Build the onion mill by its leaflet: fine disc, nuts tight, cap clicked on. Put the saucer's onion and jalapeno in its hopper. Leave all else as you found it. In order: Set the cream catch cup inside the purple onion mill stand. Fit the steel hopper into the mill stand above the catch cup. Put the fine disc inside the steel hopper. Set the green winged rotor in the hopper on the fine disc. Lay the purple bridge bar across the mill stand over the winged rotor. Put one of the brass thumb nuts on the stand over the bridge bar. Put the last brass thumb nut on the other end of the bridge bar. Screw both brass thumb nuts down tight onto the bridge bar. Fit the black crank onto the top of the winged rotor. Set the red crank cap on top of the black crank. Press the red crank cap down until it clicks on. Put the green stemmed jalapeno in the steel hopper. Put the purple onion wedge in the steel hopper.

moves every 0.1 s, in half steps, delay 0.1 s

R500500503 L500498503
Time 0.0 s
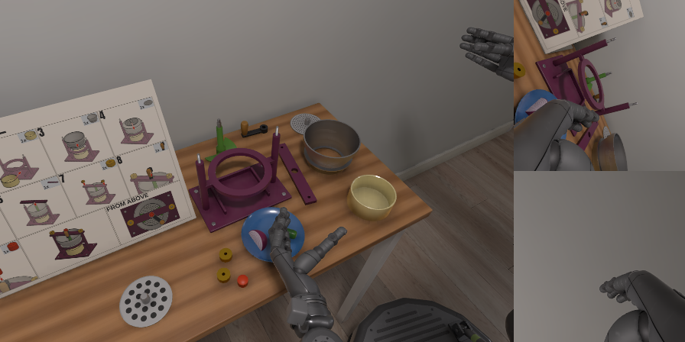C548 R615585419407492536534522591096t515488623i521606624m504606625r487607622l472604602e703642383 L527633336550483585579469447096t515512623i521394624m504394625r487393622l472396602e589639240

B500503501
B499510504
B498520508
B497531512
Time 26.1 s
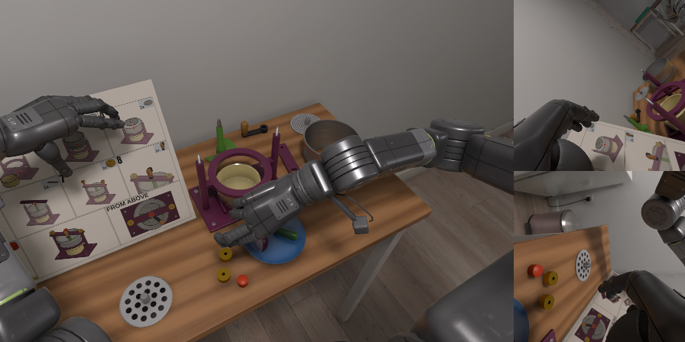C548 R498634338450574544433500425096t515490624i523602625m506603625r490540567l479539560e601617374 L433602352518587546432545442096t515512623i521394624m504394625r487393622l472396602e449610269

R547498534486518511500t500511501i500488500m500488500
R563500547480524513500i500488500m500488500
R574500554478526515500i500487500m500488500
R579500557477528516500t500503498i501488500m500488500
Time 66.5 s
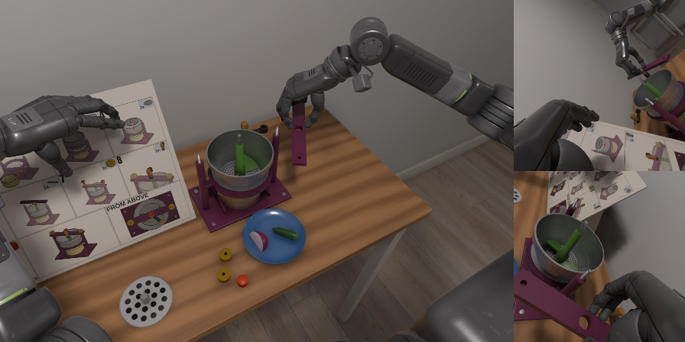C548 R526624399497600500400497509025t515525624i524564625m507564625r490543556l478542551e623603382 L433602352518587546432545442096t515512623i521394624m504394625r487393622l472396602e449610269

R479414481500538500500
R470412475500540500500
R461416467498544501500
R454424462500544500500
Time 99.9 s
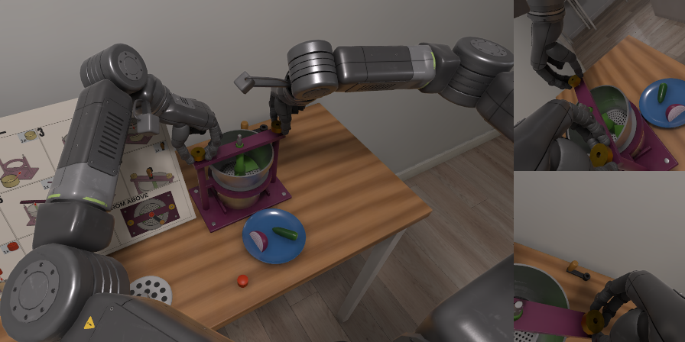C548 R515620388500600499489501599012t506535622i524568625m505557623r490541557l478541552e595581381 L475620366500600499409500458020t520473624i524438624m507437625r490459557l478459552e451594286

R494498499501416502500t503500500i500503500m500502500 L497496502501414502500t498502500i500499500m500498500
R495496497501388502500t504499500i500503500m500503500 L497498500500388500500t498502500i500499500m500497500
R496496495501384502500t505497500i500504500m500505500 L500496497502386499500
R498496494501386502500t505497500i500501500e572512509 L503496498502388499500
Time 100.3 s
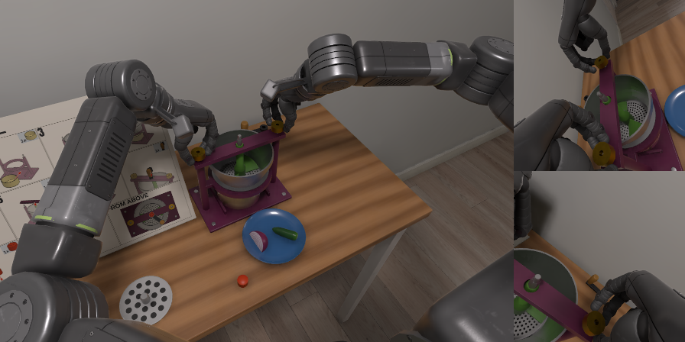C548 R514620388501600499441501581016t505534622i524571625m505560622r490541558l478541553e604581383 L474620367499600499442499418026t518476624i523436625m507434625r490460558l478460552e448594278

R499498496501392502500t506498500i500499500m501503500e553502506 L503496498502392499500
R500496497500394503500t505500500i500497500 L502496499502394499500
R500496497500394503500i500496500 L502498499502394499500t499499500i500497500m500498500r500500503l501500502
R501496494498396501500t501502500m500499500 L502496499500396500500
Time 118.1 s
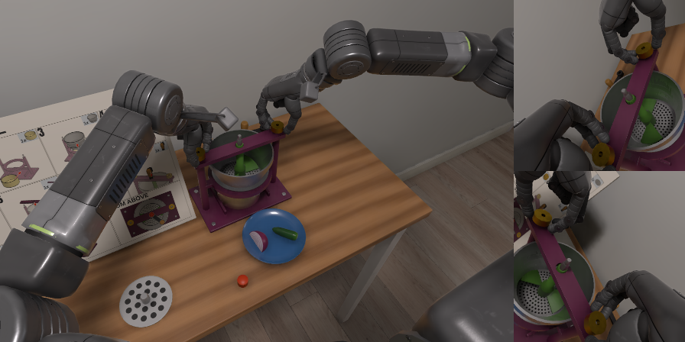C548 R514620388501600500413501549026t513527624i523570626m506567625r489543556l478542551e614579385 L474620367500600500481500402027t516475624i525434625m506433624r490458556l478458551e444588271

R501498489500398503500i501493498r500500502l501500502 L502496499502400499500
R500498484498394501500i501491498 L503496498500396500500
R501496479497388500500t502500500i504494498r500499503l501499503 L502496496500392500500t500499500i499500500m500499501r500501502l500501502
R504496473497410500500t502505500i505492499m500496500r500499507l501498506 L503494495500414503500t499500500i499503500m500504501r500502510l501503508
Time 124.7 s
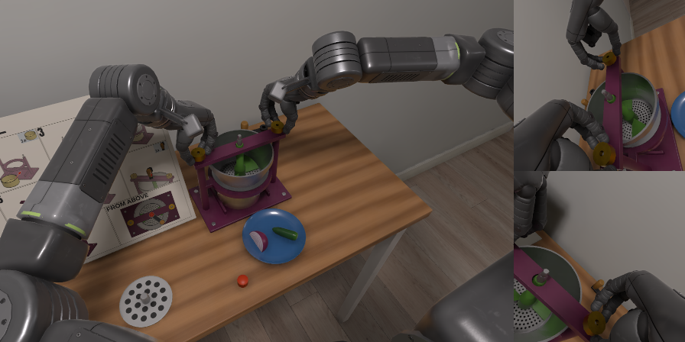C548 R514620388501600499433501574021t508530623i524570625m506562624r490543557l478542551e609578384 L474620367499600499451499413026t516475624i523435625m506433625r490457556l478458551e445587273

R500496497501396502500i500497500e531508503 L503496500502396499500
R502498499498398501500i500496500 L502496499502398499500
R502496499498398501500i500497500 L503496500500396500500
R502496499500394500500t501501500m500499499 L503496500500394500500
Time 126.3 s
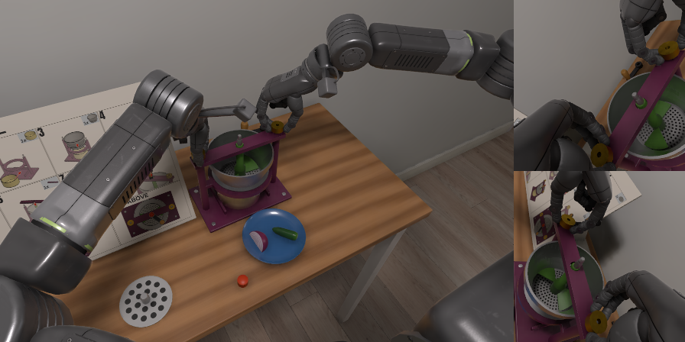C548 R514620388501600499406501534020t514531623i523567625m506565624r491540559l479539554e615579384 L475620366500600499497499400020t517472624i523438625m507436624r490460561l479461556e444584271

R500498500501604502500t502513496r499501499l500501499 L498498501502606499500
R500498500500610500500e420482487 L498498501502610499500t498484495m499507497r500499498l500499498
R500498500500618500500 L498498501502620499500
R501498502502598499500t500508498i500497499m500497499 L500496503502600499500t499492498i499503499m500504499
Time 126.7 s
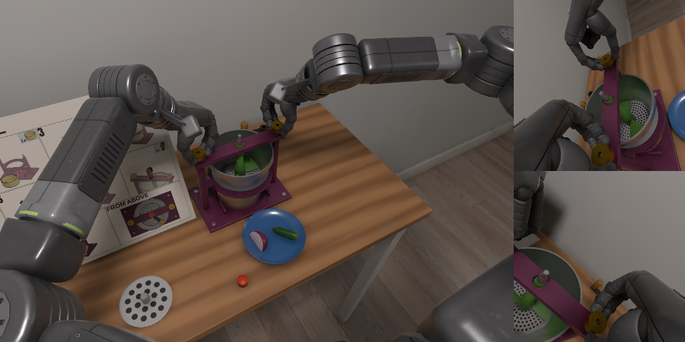C548 R514620388500600500441500581020t514530624i523566625m506564625r490541557l479540552e605576383 L475620366499600499442499419020t518472624i523438625m507437625r490460559l479460553e446587276

R501496502502554499500t500501500i500501500m500501500 Lt500501500i500501500m501500500r500501501l500500501
R501498502500492500500t501500500i500502500e506492501 L500496503500492500500t499502500i500499500m501499500
R503498500500432500500t501500500i500503500m500502500r501500500e562496517 L501498502500432500500t498502500m500498500
R503498500500394500500t501500500i500503500m500503500 L502498499500396500500t499502500i500499500m500498500
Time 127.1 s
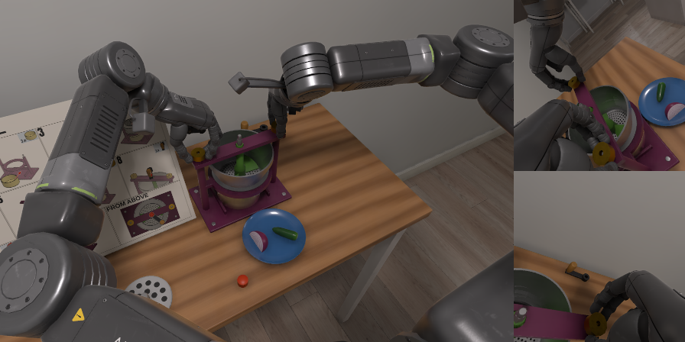C548 R514620388500600500487500599023t513527624i523567625m506564625r490541557l479541552e595575380 L474620367500600500410500456023t519474624i524436625m507435625r490460558l478459553e450588285

R504498499500386500500i500501500 L503498498500386500500m500498500e471484428
R504496499500388500500 L504496499502390499500
R504498499498392501500t500500499i500499500e565506507 L504496499502396499500i499500499
R503498500500394503500t500499500r499499502l500499502 L504498499502396499500t499500500i499499499m500499500r500500501l500501501e498490494
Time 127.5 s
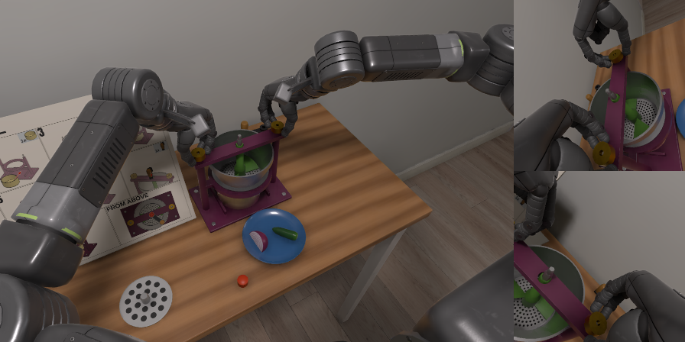C548 R514620388501600500427501569026t514527624i523569625m506567625r491541557l479541552e610577384 L474620367499600499459499409026t518475624i524434625m507433625r490460559l478459553e445585272

R502496499500398503500m500501500 L503496500500398500500i500498500
R501496494500398503500 L503498500500398500500r500500501
R500496490498398501500i501494499r500500502l500500501 L502494499500402500500l501500501
R500496484497392502500i503492499 L503496498500398500500
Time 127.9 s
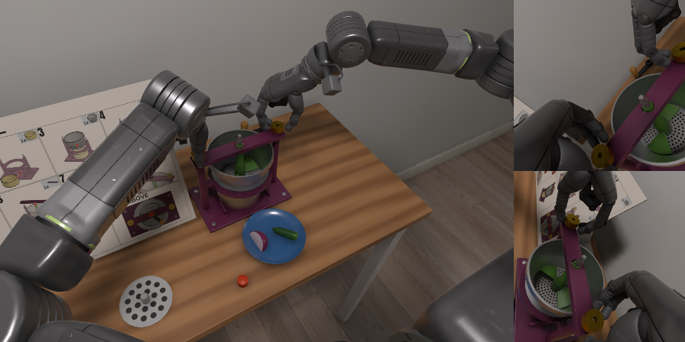C548 R514620390501600501401501510030t514526624i521574626m506568625r490540559l478540554e616580385 L474620367500600499524499403028t517476624i524433625m507432625r490460560l478460554e445583273

R501496479496386501500t501501500i504495499r500500506l501499505 L502496496500392500500t499499500r500500505l501500505
R502496473496410501500t501505500i505491499m501496500r500500506l501499505 L503494495501418502500t499500500i500504500m499504500r500500506
Ri506488499
R511496463496508498500i507489500m501496501 L505492491498518501500t500497500i500499500m500499500l500500501e495496491
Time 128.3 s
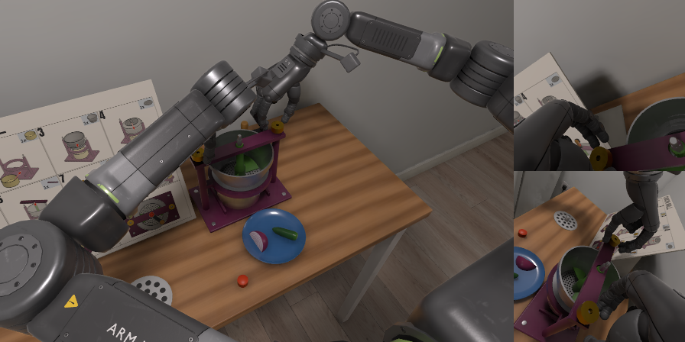C548 R513620393499600502413501451028t515527624i517574626m505567625r490540565l479539558e606584383 L474620368501600500577500436029t515478624i524434625m507433625r490460564l479461558e449583285

R515496465496558498500t500502499i507500499m501499500 L505494491498568501500t501491499i500499500m500500499r500499499l500500499e478498453
R517496466494586499500t501509498i506496499m500496499r500501498l500501499 L504494492500598500500t501486497i499503499m500503499r500500497l500500497e472504433
R510498471496592501500t501515496i506491498m500493497r500500497l501500497 L502496493500604500500t501482495i499506498m500506498e475510433
R501498476494592502500t501515496i505487498m499492497r500500497l501500497e521484501 L499496498500602500500t500486496r500500497l501500497
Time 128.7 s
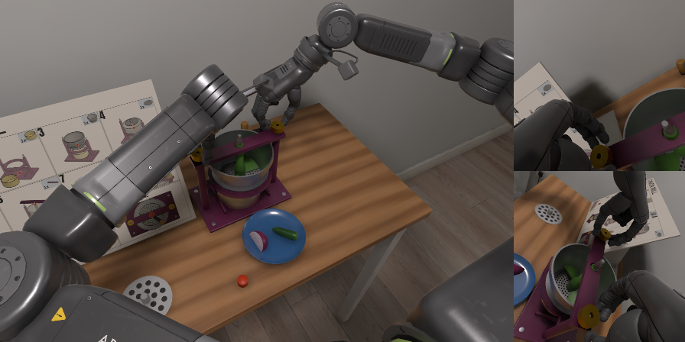C548 R514620391500600502402501480021t516533623i518575626m506564625r490540566l479539559e613582384 L475620367500600500554500416022t516473624i523436625m506435624r491460564l479460558e446582278

R498498481496592501500m500495498r500500497l501500497e498492501 L496496501502600499500t499486496i499506498m500509497r500500497e491500466
R498498484496596501500r500500497 L496496501502602499500i499506499l500499498
R496498488498596501500i500490497r500500497l500500498 L496496501502602499500i500505499r499500497l500500498
R494496489498600501500t506508497i500495498m500498499r500500497l500500498 L497496502502604499500l500500498
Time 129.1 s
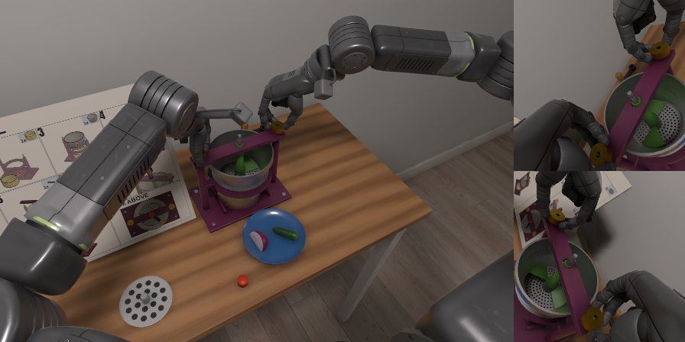C548 R515620389501600501409500542013t510537623i523571626m505559623r490540562l479539555e615579384 L475620366500600499490499400019t517471624i523438624m506436624r491460561l479460555e444583270

R493496491500604503500t507506498i500498500m500499500l500501498 L497496502502606499500r500499497l500499498
R492496493500612503500i500499500r500501497l500501498e409482483 L497496502500614497500
R492496496501616502500t508510497i499498500e395484474 L498496504500618497500
R490496497500584500500t508509498l500501499e417488476 L498496504502588496500i499504499r500499499l500499498
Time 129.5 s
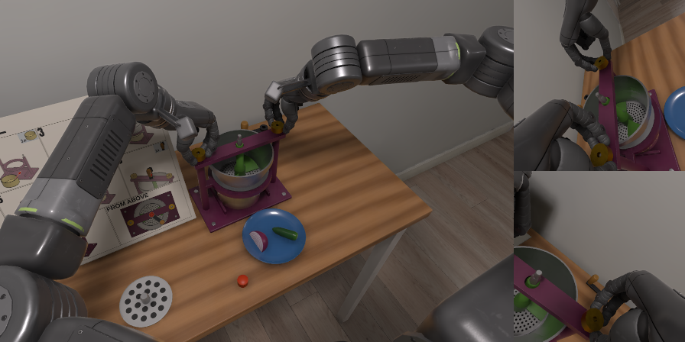C548 R515620388500600500456500590013t510535623i523569625m505558623r490540558l479540553e604577383 L475620366499600499429499429019t518471624i524438624m507436624r490459557l479459552e446586277

R492496499500540500500i500496499m501501500r499501499l500501499
Rt509509498i500498499m501502500l500501499 L501496504502512499500
R493496501501500502500t509508498r500501499l500501499 L501496504t496485496r499499499
Rt510507498i500501500r500502499
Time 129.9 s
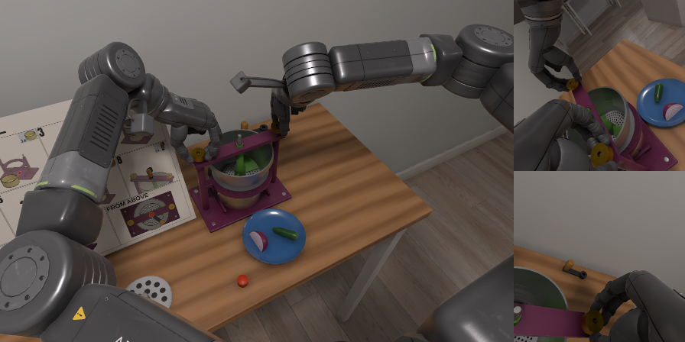C548 R515620388500600500492500600014t509534623i523567625m506559623r490542557l478541551e594575380 L475620366500600500408500461019t519471624i524438624m507436624r490458556l478458551e450587285

Rt510510497i500499500m500499500
R500500500500500500500t510512497 L500500500500500500500
Ri500497500
hold
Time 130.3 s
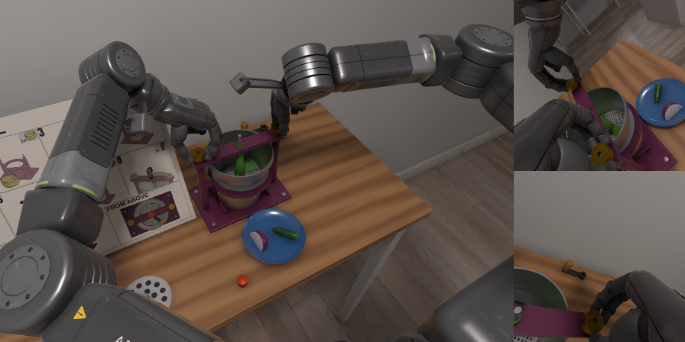C548 R515620388500600501493499600015t510533623i523568625m506560623r490543556l478542551e594575380 L475620366500600500408500461019t519471624i524438624m507436624r490458556l478458550e450587285

Ri500497499 L500498503
Rt508511497 Lt496487496i499504499m499507497r500499500
Rt504505499i500499500 Lt498494499i500502500m500504499
Rt499500500i500500501m500501500 Lt501500500i501500500m501500500r500501500
Rt500499500i500501500 Lt500501500i500499500m500499500r500501500
Rt501499500i500502500m500502500 Lt500501500i499498500m500498500
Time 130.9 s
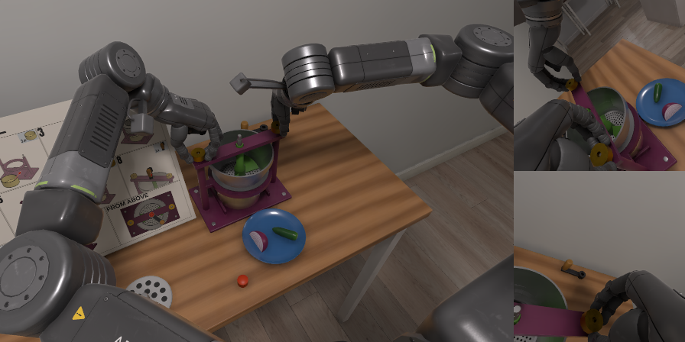C548 R515620388501600501493499600016t511533624i524568625m506559623r490543556l478542551e594575380 L474620366500600500408500462020t518472624i524438625m507435625r490458556l478458551e450586285

Rt502499500i500503500m500503500 Lt499502500i499498500m500498500
Rt502498500i500504500m500504500 Lt499502500i500498500m500497500
R502498499t502498500i500502500m500504500 Lt499502500i500498500m500498500
Rt502498500i500499500
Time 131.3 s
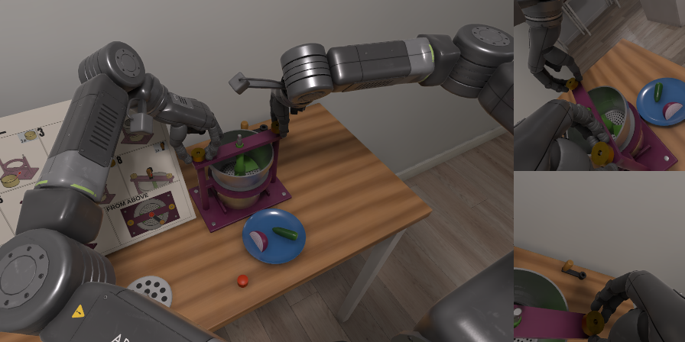C548 R515620388500600501493499600022t510529624i524571625m506563623r490543556l478542551e594575380 L474620366500600500408500461026t518474624i524435625m507433625r490458556l478458550e450586285

Ri500497500m500501500
Rt502500499i500496500m500499500 Lt500499500m500501500
R499496498498498501500t501501500 L503496500500498500500t499499500r500501502l500501501
R494496499498496501500t500501500 L502496503500496500500t498500500i500499500m499500500r500501506l501502505
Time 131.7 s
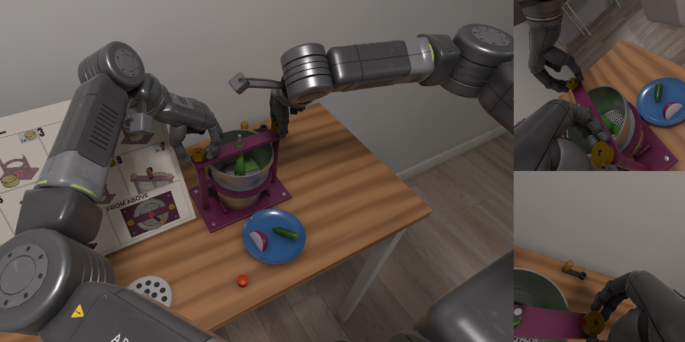C548 R515620388500600501493500600024t512527624i524569625m506565623r490543556l478542551e594575380 L474620366500600500408500461028t518475624i524433625m507432625r490458556l478458550e450586285

R494496499498466501500t499502500 L502496503501468502500m500499500r500501504l500501504
R496498498500424500500t500502500 L501496502501424502500t498501500i500499500r500500503l501502504
R502498499501394502500t501503500e587508523 L502496499500394500500t499500500i500499500r500500502l500501504
R503498498501388502500 L503496498500386500500t499500500l501501504
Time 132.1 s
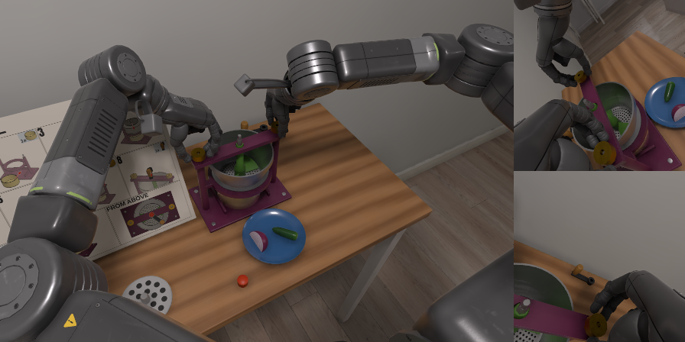C548 R513620388500600499471501596024t511527624i524568625m506564624r490543556l478542551e598576381 L474620367500600500418499443028t516475624i524432625m507431625r490459561l478460555e448587281

R504498499500392500500 L504496499500392500500r500500502l500500502e483476453
R503498500498394501500t500503499e559508507 L506498501502394499500r500500502l500500502
R501498502498396501500t500503499m500498500 L503498500502396499500r500500502e498488494
R503498500500398503500 L503498500502398499500r500500502
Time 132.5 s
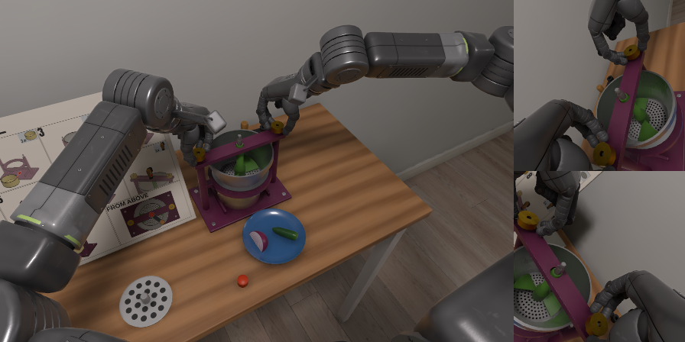C548 R513620387501600500415501553023t512528624i524568625m506565624r490543556l478542551e613577384 L474620367499600499476499403029t515475624i524432625m507431625r490460564l478461559e444583270

R503498500501400502500t500504499 L503498500500400500500
R503498500501398502500 L503496500500400500500
R500498500500394500500m500498499 L503496500500396500500
R500498497500394500500t503500500i500499500m500501501r500497507l501498506 L502498499500394500500m500501500e533490576
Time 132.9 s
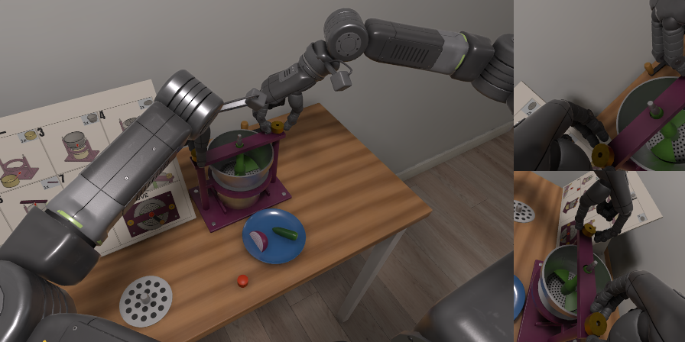C548 R514620388500600500400500490023t512528624i524568625m506565624r490543556l478542551e614582384 L474620367500600500540500408029t515476624i524432625m507431625r490460565l478461560e446582275

R500498497498422501500t503499501i500496500m500502501r500497510l501497509 L502498499498422501500i500504500m500504500
R502498496501466502500t502499501 L500498497498464501500
R503500498500526500500t501505499i500499499m500498499l500500503 L500498497498524501500i500504500m500504500
R503498498502572499500t501512497i499498499m500495499r500501498l500501498 L500498497498572501500t500496499i500499500m499500500
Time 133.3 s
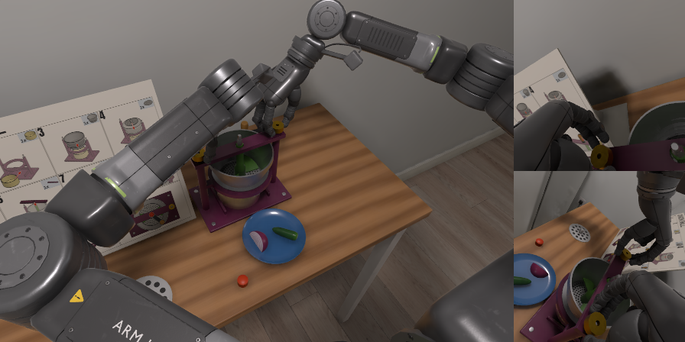C548 R513620388500600499418499443024t515527624i524565625m506566625r490540565l479539559e604585383 L474620367500600501579500439026t515476624i524435625m507434625r490460565l478461560e450581286

R503498498500598500500t501508498i500499499m500497499r500500497l501500497 L500498497500600500500t501489498i499501499m499502499r500500498l501499498
R500498497501602502500i500498500r500500497l501500497 L500498497500602500500t501483496i499504499m500505498r500500497
R500498497500600500500t501508498i499496499m500496499r500500497l501500498e525478503 L499498498500600500500t501483496i499506499r500500497l501500497e480498447
R499498498500600500500t501510497i499495499m500495498r500500497l500500498 L498496501500600500500t500484496i499506499m500507498r500500497l501500497
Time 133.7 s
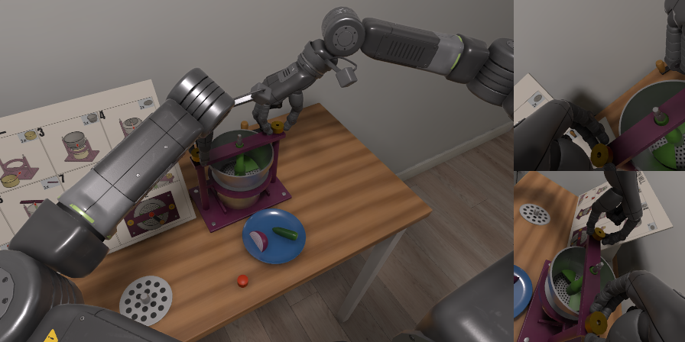C548 R514620388500600500400500494021t515529624i524566625m506565625r490540563l479539556e614582384 L475620366500600499537500407021t517472624i523436624m506436625r490459564l479460558e446583275

R499498498500602500500t502512497i499494499m500494498r500500497l500500498 L498496501502600499500m499508497r500500497
R500498500500602500500t502514496r500501497l500500498 L498496501502602499500t498484495r500500497l500500498
R500498500500604500500t503515496l500501498 L497496502502604499500r500500497l500500498
R500498500500606500500t503516496i499493498m499493498r500501498l500501498 L497498502502606499500l500500498e515512544
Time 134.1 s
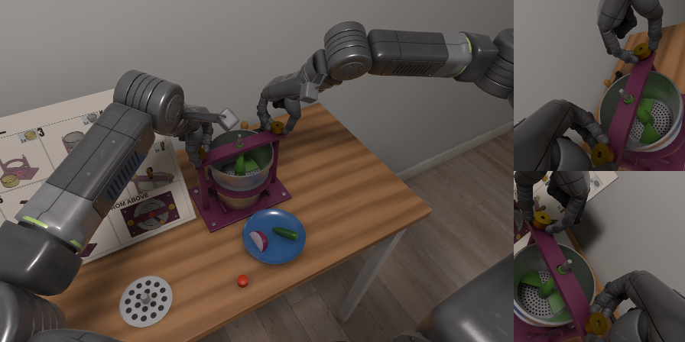C548 R514620388500600499418500557020t514529624i523565625m506564624r490541559l479539554e613578384 L475620366499600499472499404020t518472624i523437625m506437624r490460560l479460555e444583271

R500498500502616499500r500501498 L498498504500614497500
R500496500502616499500 L498496504502616499500t497484495m500506498r500499498l500499498
R500496500502582499500r499501499l500501499 L500496503502582499500
L501496504502538499500t495485496i500507498
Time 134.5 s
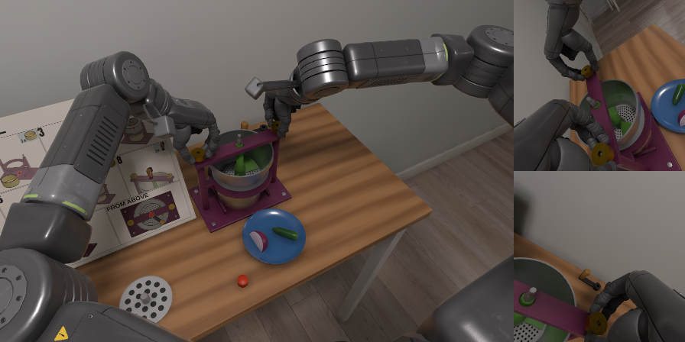C548 R514620387499600499476500597020t514529624i524565625m505564625r490542557l479540552e598576381 L474620366500600500415499447020t519471624i523436625m506436625r490459558l479460553e448586281

Lm500507497r499499499l500499499
hold
hold
L503498500t495485495r500498500
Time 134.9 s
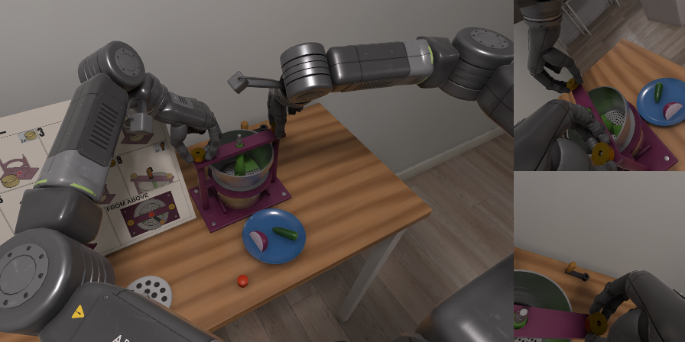C548 R513620387499600500492500600020t514529624i523564625m505564625r490542556l478541551e593576380 L474620366500600500408500461020t518471624i524436625m506436625r490458556l478459551e450586285

hold
hold
hold
Rt503515495i499494498 Lt496486496i498505498m500507498
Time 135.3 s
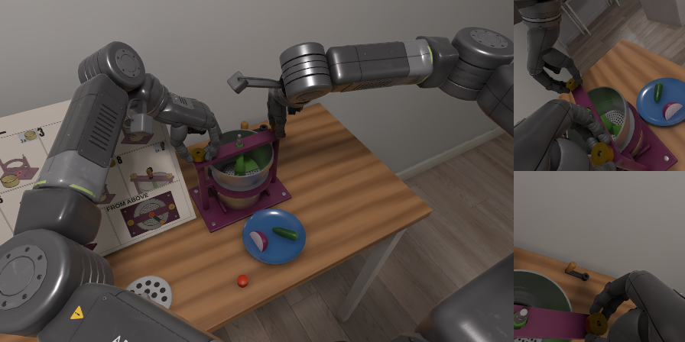C548 R513620387499600500492500600020t514529624i523564625m505564625r490542556l478541551e593576380 L474620366500600500408500461020t517471624i524437625m506436625r490457556l478459551e450586285

Rt501507498i500497499m500497499 Lt498494498i499502499m500503499
Rt500499500i500501500m500501500 Lt500501500i501500500m500499500
Rt500499500 Li501499500
Rt500499500i500502500m500502500 Lt500501500i500498500m500498500
Rt500499500i500503500m500502500 Lt499502500i500498500m500498500
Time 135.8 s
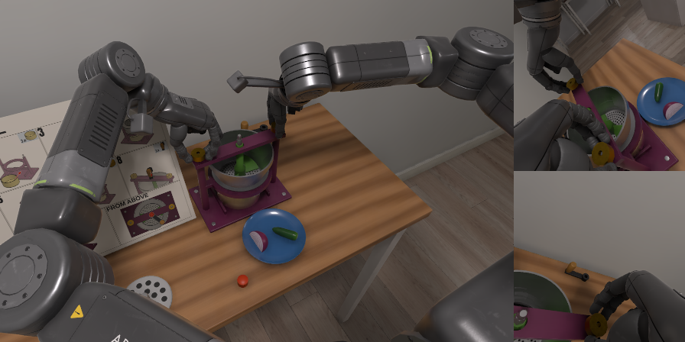C548 R513620388499600500492500600023t513527624i523565625m505565625r490542556l478541551e593576380 L474620366500600500408500461023t518473624i525435625m506434625r490457556l478459551e450586285

Rt501498500i500503500m500503500 Lt499503500i500497500m500497500
Ri500501500 Li500498500
Rt501500500i500499500m500501500 Lt499500500m500499500r500502502l500501501
Rt501500500i500499500r500499502l500500503 L502496499i499499500r500501504l501503503
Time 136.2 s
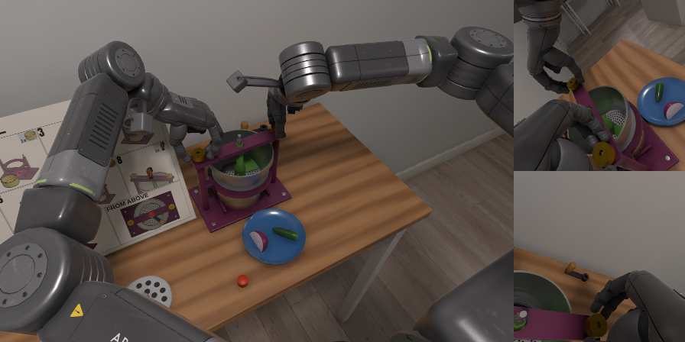C548 R513620388499600500492500600028t514525624i524568625m505568625r490542556l478541551e593576380 L474620366500600500408500461029t517476624i525432625m506431625r490457556l478459551e450586285

R503498500500496500500i500501500m501501500r500498506l500499503 L501496502500496500500t499500500r500502506l501502505
R503500500500464500500r500500505l501498506 L501496502500462500500t499500500r500501503
R503500500500420500500r500500503 L501498502498418501500r500500502l500500502
R504498499500392500500r500500502l500500503e590508523 L503498498500392500500r500500502l500500502
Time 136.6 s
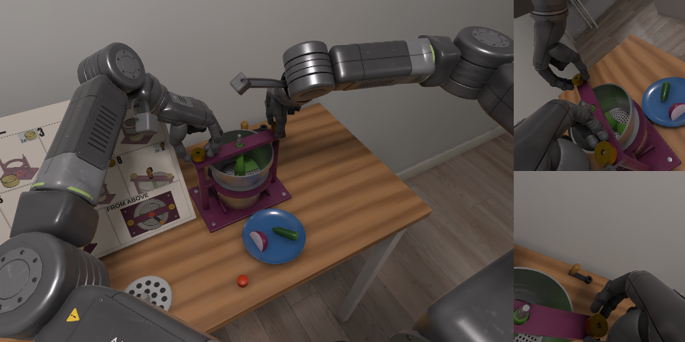C548 R513620388500600500478500598029t515525624i524569625m506569625r490541562l478540556e595576380 L474620367500600500414500448029t516475624i524431625m506431625r490459562l479461556e449586284

R506496498500390500500r500500502l500500502 L506496498500392500500
R504496499501394502500r500500502 L506496498502396499500r500500502l501500502e484476454
R503498500500398503500r500500502e556506506 L503498500502398499500r500500502
R501498502500398503500l501500501 L503498500502398499500l500500502e498486494
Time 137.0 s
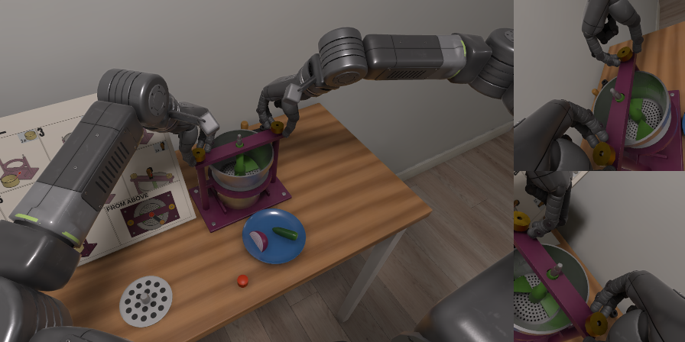C548 R514620388501600500420500559029t515525624i524569625m506569625r490541564l478539559e610578384 L474620367500600500468500405029t515475624i524432625m506431625r490459564l479461558e444584271

R500498500498400501500r500499501 L503498500500400500500r500501501
R500498500498400501500r500499501 L503496500500398500500r500501501
R502498499500400500500i500500501 L501496502500400500500
R502498499501396502500 L503498500500396500500
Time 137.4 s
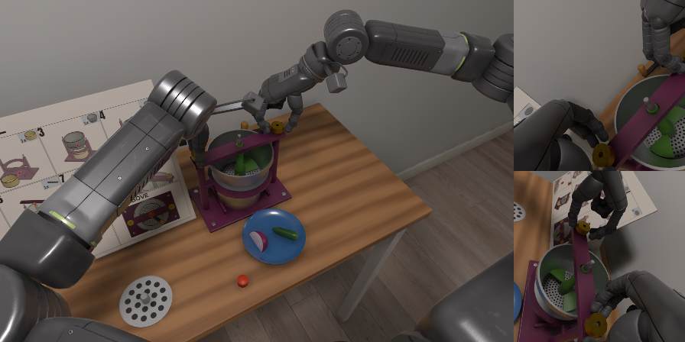C548 R513620388501600500400501498029t515525624i524569625m506569625r490540566l479539560e615581384 L474620367500600500533500406029t515476624i524432625m506431625r490460566l478461560e445581273

R502498499501396502500t500502500m500499500 L502498499500396500500m500501500
R502498499500424503500t500505500i500494500m500496500 L502496499498422501500i500503500m500504500
R503498498500466500500t500505500m500496500 L502496499498466501500m500504500e515492532
R503498498502524499500t500501500i500498499m500498500 L502498499498524501500i500503500m500504500
